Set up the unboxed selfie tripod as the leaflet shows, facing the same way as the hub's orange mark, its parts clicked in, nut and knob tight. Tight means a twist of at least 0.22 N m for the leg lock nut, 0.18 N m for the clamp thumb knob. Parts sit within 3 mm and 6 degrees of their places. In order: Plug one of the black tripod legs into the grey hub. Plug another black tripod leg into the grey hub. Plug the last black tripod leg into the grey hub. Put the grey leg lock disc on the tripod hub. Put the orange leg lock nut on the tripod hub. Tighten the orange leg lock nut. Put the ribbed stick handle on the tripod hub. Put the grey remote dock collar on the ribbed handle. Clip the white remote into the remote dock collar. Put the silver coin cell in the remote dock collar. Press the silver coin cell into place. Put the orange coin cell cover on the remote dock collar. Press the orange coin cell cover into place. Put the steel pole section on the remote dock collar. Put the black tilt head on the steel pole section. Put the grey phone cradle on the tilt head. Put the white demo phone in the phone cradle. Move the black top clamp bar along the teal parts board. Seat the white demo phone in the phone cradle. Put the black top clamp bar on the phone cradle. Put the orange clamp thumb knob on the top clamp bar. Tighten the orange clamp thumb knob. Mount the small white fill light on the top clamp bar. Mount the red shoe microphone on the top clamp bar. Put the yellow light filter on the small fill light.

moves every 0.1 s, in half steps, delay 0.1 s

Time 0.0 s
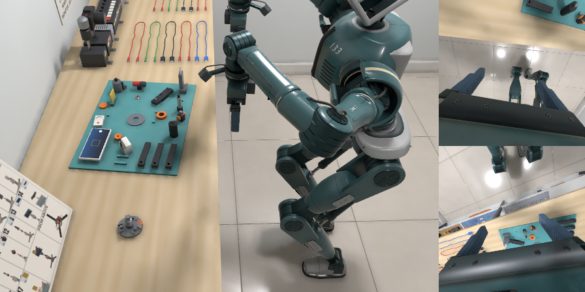C545 R514690547501600500490501401110e546648613 L510690460499600500510500600110e552648399

hold
R508502502494500504500
R518506507482500507500
R537510520465502512500
R557514531447506518460
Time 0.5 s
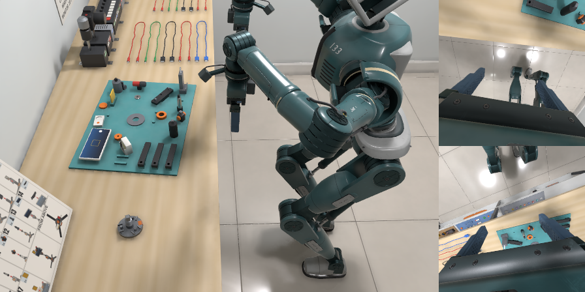C545 R518692549495599487489487401110e552652622 L510690460499600500510500600110e552648399

R568512541439510519460
R570508549441514515460
R568506553446518508460
R569506563446526498460
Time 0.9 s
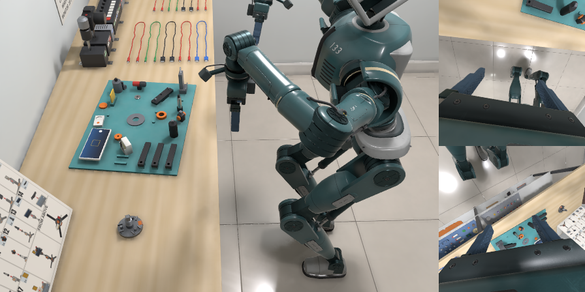C545 R531694557482586453485450415079e574664642 L510690461499600500510500600110e552648399

R569504577448532490460
R566504589453538480500
R564504597459542470500e678534470 Le500500500
R550502584469536469500
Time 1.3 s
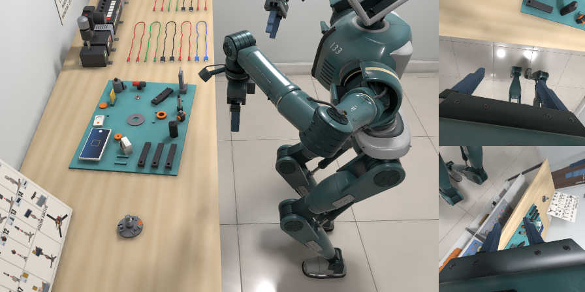C545 R545695574474567430461427445043e618675648 L510690461499600500510500600110e552648399

R535500562479526473500
R518502535491514482500
hold
R500502504500500496500
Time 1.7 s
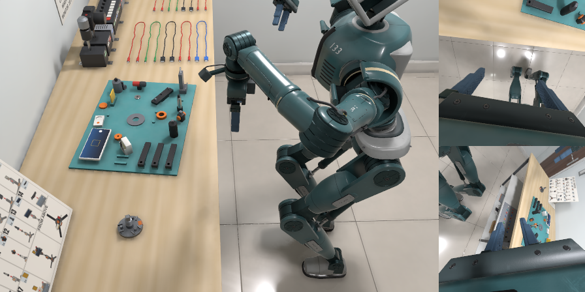C545 R552695585472561426441428463034e638679642 L510690460499600500510500600110e552648399

hold
hold
R500494500 L500496500
R500482500e500486500 L500482500e500482500
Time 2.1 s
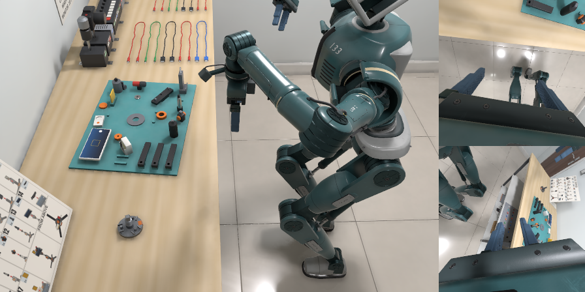C545 R551695585473562426441429462034e637679642 L510690460499600500510501600110e552648399

R500466500e502468500 L500466500e500464500
R500454500e500456500 L500452500e500454500
R500446500e498456500 L500446500e500454502
R500450500e500458500 L500452500e500458502
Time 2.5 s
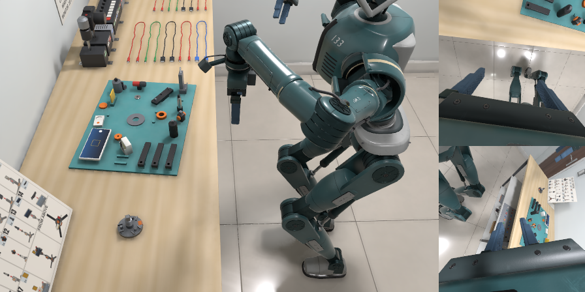C545 R552687585473562426441429462034e637673643 L510682460499600500510500600110e552642399

R500460500e502460500 L500460500e500462500
R500464500e502462500 L500464500e500462500
R500464500e502464500 L500464500e500462500
R500464500e502462500 L500464500e500462500
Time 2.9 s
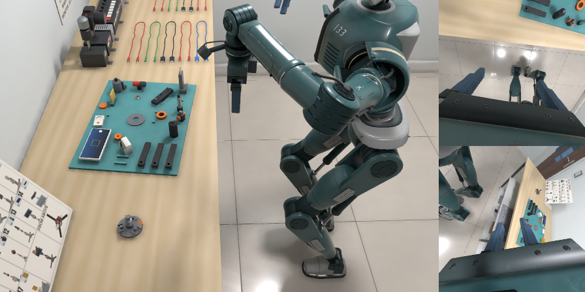C545 R551677585473562426441429462034e637662643 L510672461499600500510500600110e552631399

R500472500e504462498 L500472500e500466498
R500486500e504474498 Le500478498
hold
L500500500
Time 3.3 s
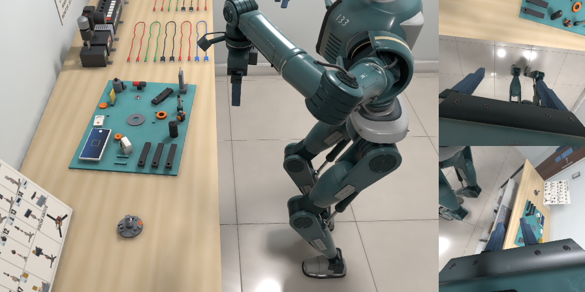C545 R552673585473562426441429462034e637657642 L510668460499600500510501600110e552626399

hold
hold
hold
B501500505
B504500512
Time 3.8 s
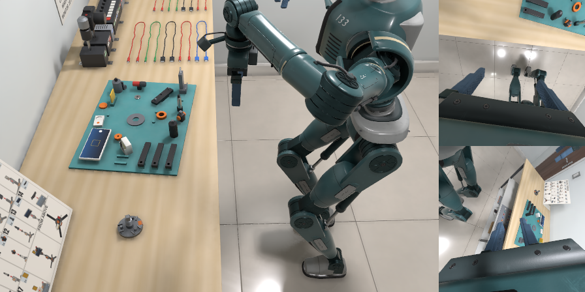C545 R552673585473562426441429462034e637657642 L510668460499600500510500600110e552626399

B506500522
B509500531
B511500539
B514501547
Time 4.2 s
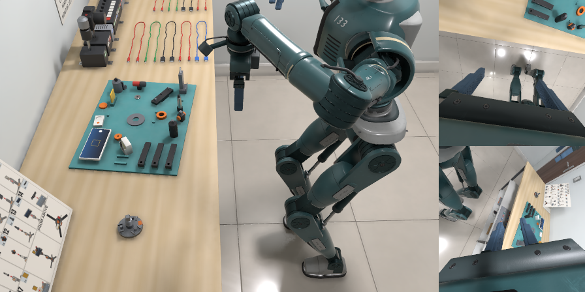C545 R544673581478562424444429458034e622657644 L511668453499600500502501600110e559626394

B516501555
B517501562
B518501567
B520502572
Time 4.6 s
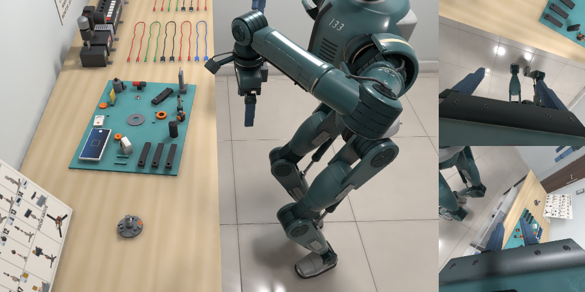C545 R526673568491562422452429449034e591657644 L516668437499600499485500599110e574626386

B522502575
B523501580
B523501582
B523502583
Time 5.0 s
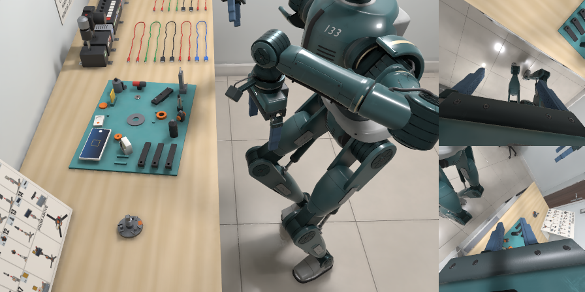C545 R509673550507562422463429441034e562657638 L525668419499600499466500594110e589626382

B523502583
B523502583
B523502580
B522502576
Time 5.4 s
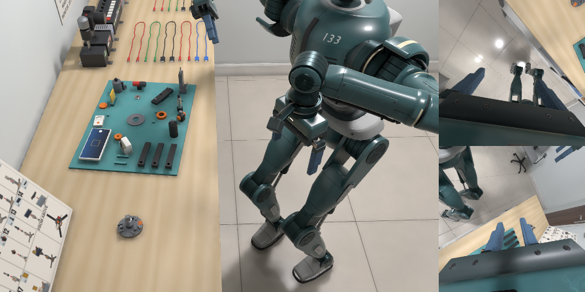C545 R493673523526562426478429433034e522657622 L541668401500600499444500583110e613626380

B521501573
B519501569
B518501563
B516501557
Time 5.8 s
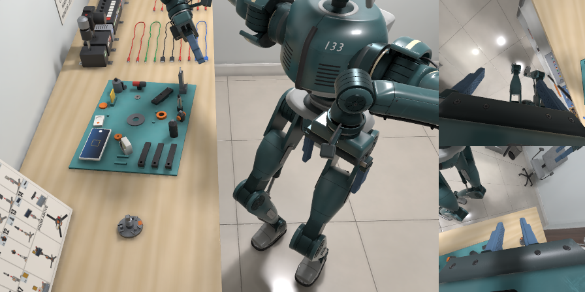C545 R484673494543562434495429430034e486657594 L560668386500600499426500567110e637626384

B514501550
B511500541
B509500532
B507500524
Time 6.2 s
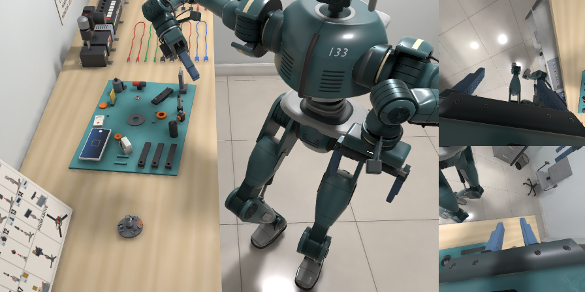C545 R483673476552562441505429430034e472657577 L573668380500600499417500556110e648626389

B504500515
B502500506
hold
hold
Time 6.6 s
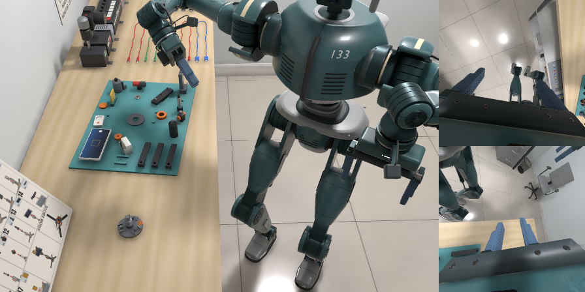C545 R483673471554562443508429430034e469657573 L576668379500600499415500553110e650626390

hold
hold
R489500512506506494500
R477500523515512489500
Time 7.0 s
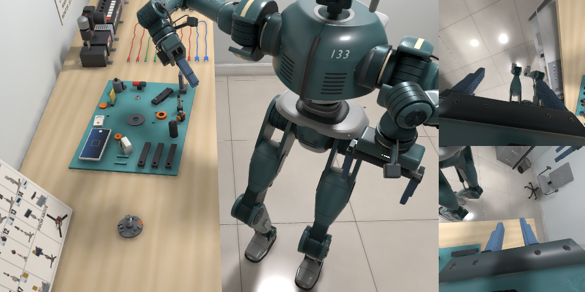C545 R483673472554562443507429430034e469657574 L576668379500600499415500553110e650626389

R462502540525522481500
R450502552533532475500
R439504559541540474500
R435504557545544476500
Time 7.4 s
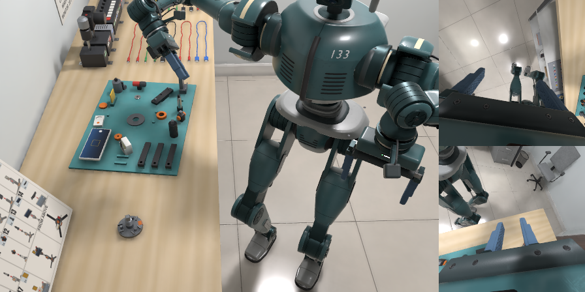C545 R473673481553565445483445418034e473656577 L576668379500600499415500553110e650626389

R435504555547546478500
R436504553549548482500
R438504551547550486500e502480500
R438504549547552488500e498482498
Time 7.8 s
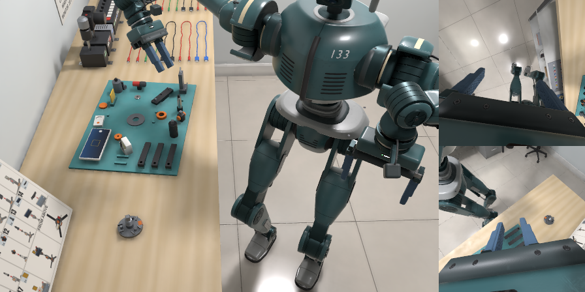C545 R458674494544577454443484419034e476650578 L576668379500600499415500553110e650626389

R438506547544552492500
R438506545544554496500
R438506543544556498500
R440504543542556500500
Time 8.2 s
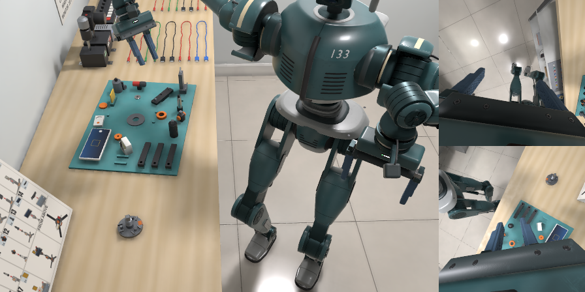C545 R446675503533587464418508443034e475646578 L576668379500600499415500553110e650626389

R438504543540558504500
R440504541538558508500
R440504541536560512500
R440504541531558513500e492488492
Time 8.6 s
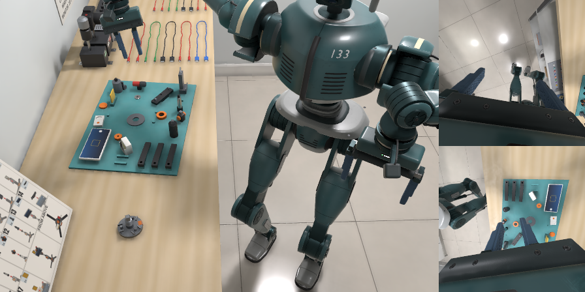C545 R433676512518596480402515486034e473641576 L576668379500600499415501553110e650626389

R444504538529556515500
R453502532525550515500
R467502523519536513500
R479500515512522509500
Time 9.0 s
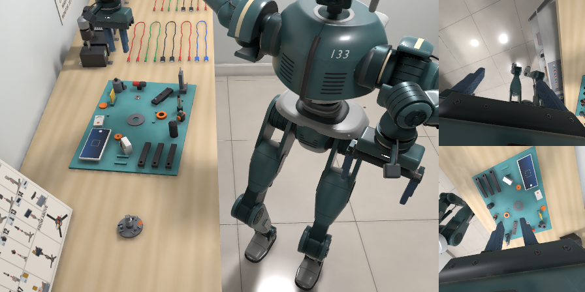C545 R422676519503600496404504527034e472638574 L576668379500600499415500553110e650626389

R490500508506512504500
hold
hold
hold
hold
